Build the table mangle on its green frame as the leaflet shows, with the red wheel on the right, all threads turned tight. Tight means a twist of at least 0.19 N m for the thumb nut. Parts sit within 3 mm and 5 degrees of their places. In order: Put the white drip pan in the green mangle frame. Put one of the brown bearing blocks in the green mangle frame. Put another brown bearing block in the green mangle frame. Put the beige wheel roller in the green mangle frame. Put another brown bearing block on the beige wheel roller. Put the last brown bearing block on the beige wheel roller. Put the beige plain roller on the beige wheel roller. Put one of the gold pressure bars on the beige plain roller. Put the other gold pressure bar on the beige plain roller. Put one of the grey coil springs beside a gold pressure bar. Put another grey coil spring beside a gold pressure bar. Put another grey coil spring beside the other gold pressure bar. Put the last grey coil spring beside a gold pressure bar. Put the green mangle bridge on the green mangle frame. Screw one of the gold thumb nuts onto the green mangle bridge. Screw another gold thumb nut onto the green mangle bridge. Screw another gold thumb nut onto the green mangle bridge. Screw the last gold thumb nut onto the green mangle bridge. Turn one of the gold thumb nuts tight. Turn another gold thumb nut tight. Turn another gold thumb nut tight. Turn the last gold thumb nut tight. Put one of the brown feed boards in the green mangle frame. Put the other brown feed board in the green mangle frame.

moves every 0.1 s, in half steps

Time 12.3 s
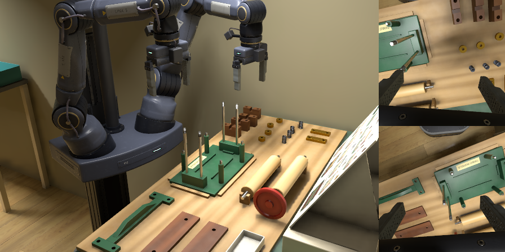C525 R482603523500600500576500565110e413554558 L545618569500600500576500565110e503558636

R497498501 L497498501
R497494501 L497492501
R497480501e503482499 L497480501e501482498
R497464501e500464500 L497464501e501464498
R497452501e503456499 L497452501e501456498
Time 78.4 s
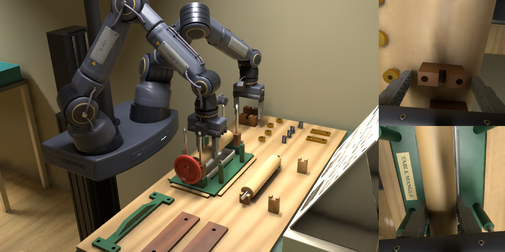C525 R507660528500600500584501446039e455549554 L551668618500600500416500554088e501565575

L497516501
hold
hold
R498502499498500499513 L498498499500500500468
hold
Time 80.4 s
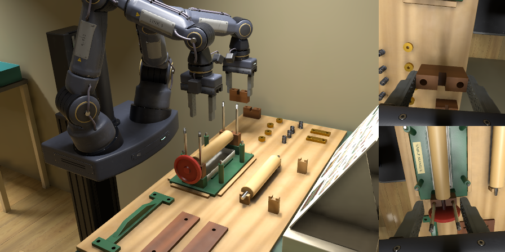C525 R504625522500600499584500446052e436539551 L539635595500600500416500555069e467559569

R446496420e478490466 L459432423
R440500413 L458434425
R440502413 L459440423
R436508411500500500503 L455448417500500500500e450516496
R437516414 L453468412e453524488
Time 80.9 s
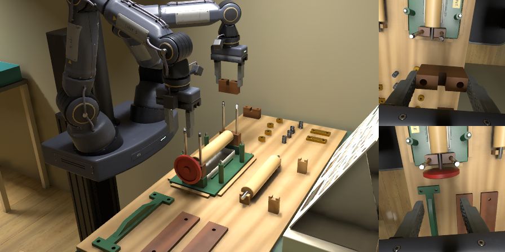C525 R487627496500600500584500446053e428537539 L527618571501600501416500554069e450561568

R437522414499500502504 L451484407e457526488
R437526414 L449494406e462526488
R436528416498500499503 L450500404e466528487
R436528416 L448500403e472528488
R437526418 L449500406e479526489
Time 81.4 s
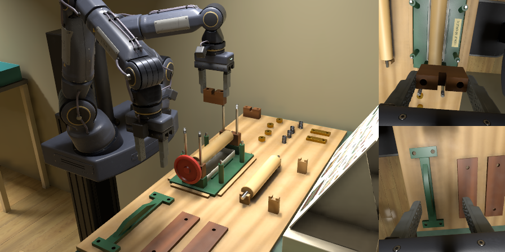C525 R470634472500600500584500446059e427538528 L513617544500600501416500555069e439569565

R437526418 L451500407e486510496
R440526422499500502503 L450500404e493500501
R456520440 L451498407e500508496
R468514458 L451500407
R483506479 L457500418e512504492
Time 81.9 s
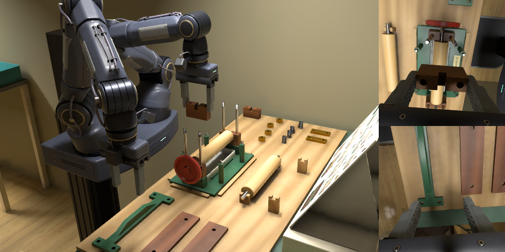C525 R457640455499600500584501446062e430542517 L500617517500600501416500555069e437573563

L466502437e515496496
L481510463
L492518483
L497512497
hold
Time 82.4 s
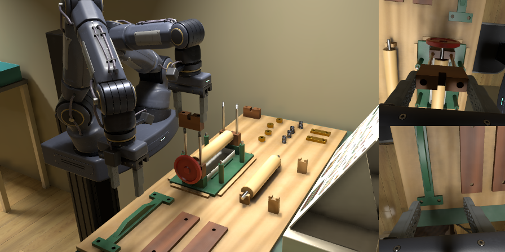C525 R457640454499600500584500446062e430542517 L496620510500600500416500555069e439573562

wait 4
R500498504 L500500504
R502498505
L500498504
hold
R498498504
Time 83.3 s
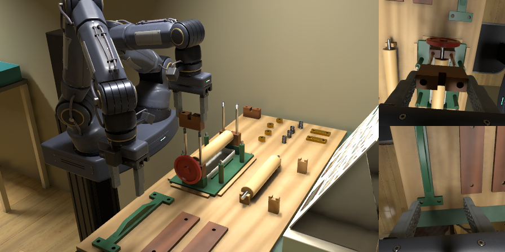C525 R457640455499600500584500446062e431542517 L496620510500600500416500555069e439573562

hold
L498504504
L500508504
L500510504
L498508504
L498508504
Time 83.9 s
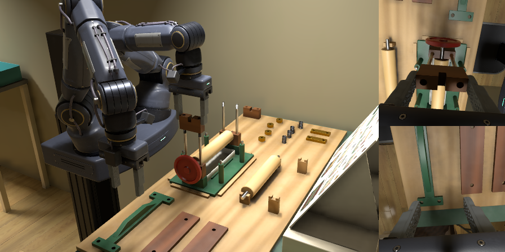C525 R457640455499600500584500446062e430542517 L496622510500600500416500555069e438574562

L498508504
L499506502
hold
L500500504
hold
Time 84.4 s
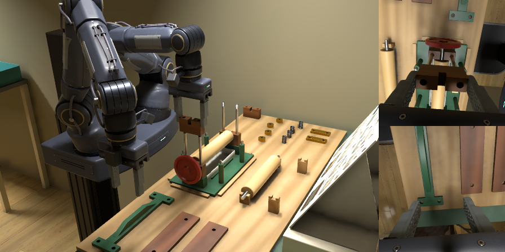C525 R457640455499600500584500446062e430542517 L496624510500600500416500555069e437574561

hold
L499518502
L499542502
L499562502e488528488
L498574504e485536485
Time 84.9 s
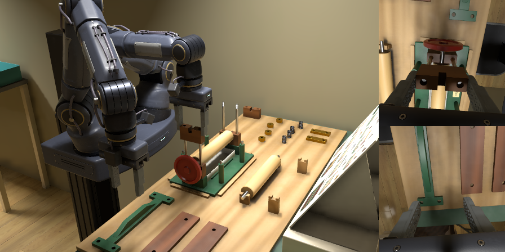C525 R457640455499600500584500446062e430542517 L496632510500600500416500555069e436577560

L498576504e487536485
L499566502e492528488
L501546503e495520491
L498528504497498501510e499514493
L498510504e499506497
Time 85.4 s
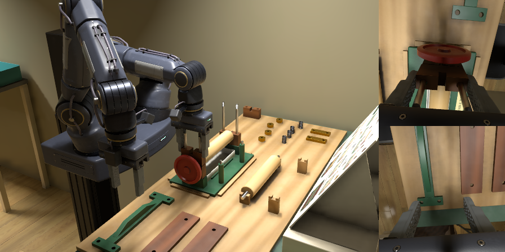C525 R457640455499600500584500446062e431542517 L496648510500600500416500554069e434584557

L499500502500500500500
hold
hold
hold
L498496504
